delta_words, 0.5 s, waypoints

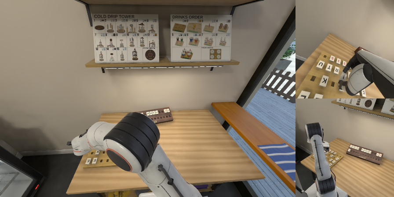R -321 718 431, -2 100 4, 16 -4 99, 17, tips 22 40 176, 22 94 178, 9 63 90, -14 59 81, -31 59 73. Base. Camera 805, 0 56 83, 100 0 0

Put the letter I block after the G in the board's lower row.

R right 66 up 25 away 70 tipaway 5 cw 47 tipleft 5 close 15t501510498i501490498m500501500r499501499l501500500 B500500500
